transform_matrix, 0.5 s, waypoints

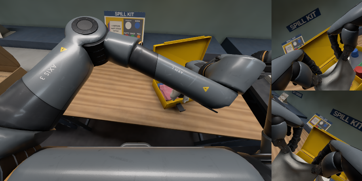R 443 -358 338, 6 24 -97, 92 37 15, 0, tips 16 39 125, 24 54 126, 6 57 124, -14 43 56. L 414 -264 337, 18 -16 -97, -98 -11 -16, 0, tips 16 -39 124, 24 -53 126, 6 -52 123, -14 -43 56. Base. Head 0 55. Camera 122 -1 656, 57 0 -82, 0 -100 0
right matrix: -0.398 0.916 0.058 0.443 0.896 0.374 0.238 -0.358 0.196 0.146 -0.970 0.338; gripper: 0.000; thumb: 0.016 0.039 0.125; index: 0.024 0.054 0.126; middle: 0.006 0.057 0.124; ring: -0.014 0.043 0.056
left matrix: 0.084 -0.980 0.180 0.414 -0.980 -0.114 -0.162 -0.264 0.179 -0.162 -0.970 0.337; gripper: 0.000; thumb: 0.016 -0.039 0.124; index: 0.024 -0.053 0.126; middle: 0.006 -0.052 0.123; ring: -0.014 -0.043 0.056
base: 0.000 0.000 0.000
head: 0.001 0.961

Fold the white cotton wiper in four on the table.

right matrix: -0.439 0.886 0.152 0.483 0.881 0.391 0.266 -0.298 0.176 0.251 -0.952 0.368; thumb: 0.019 0.060 0.117; index: 0.023 0.040 0.121; middle: 0.006 0.052 0.121
left matrix: 0.097 -0.954 0.283 0.454 -0.983 -0.135 -0.121 -0.204 0.154 -0.267 -0.951 0.367; thumb: 0.018 -0.057 0.117; index: 0.023 -0.041 0.121; middle: 0.006 -0.048 0.121; ring: -0.013 -0.042 0.056
base: 0.000 0.000 0.001
